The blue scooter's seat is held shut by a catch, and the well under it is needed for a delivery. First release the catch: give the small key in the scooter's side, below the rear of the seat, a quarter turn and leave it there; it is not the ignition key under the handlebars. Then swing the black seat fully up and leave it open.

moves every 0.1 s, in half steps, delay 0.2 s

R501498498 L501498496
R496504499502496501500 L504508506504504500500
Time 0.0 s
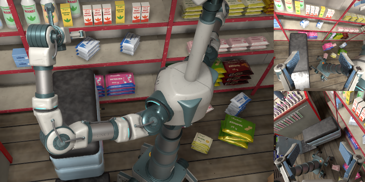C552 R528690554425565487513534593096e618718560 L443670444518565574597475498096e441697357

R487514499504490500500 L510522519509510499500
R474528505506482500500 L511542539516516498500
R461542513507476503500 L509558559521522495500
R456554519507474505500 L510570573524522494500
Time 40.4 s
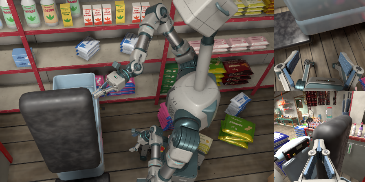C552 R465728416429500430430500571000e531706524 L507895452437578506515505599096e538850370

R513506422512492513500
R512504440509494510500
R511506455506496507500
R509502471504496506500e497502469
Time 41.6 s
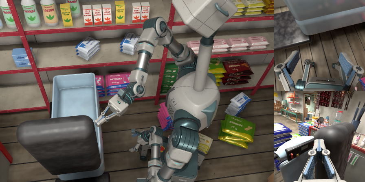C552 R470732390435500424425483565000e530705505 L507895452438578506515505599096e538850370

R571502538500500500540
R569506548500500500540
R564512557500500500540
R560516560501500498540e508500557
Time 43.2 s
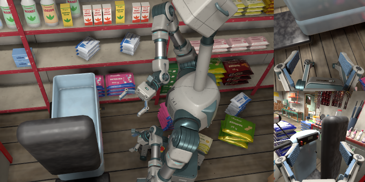C552 R499736413435500424425483564096e539699526 L507895452437578506515505599096e538850370

hold
hold
hold
hold
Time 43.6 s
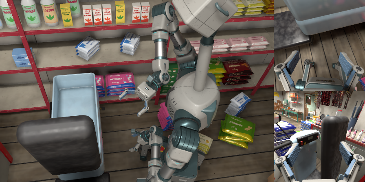C552 R499736413435500424425483564096e539699526 L507895452437578506515505599096e538850370

done
